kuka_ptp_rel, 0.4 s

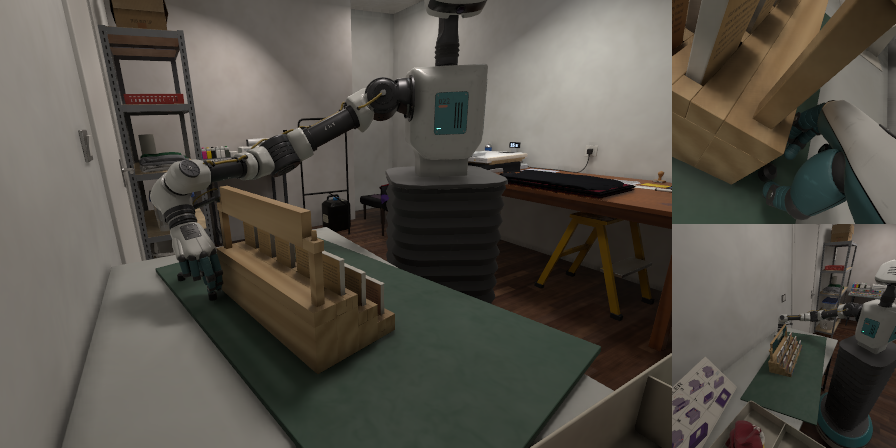R joints 16 62 60 96 -78 -70, 390 -589 52, -1 6 -100, 76 65 3, 32, tips 15 24 124, 23 70 125, 6 70 125, -10 40 66, -22 39 59. Torso joints 395. Base. Camera 1075 -256 387, -96 -7 -29, -6 100 -4

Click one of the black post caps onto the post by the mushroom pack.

PTP_REL {A1 1.02, A2 -2.00, A3 -2.49, A4 -2.01, A5 0.39, A6 -2.23}
GRIP(31.4)
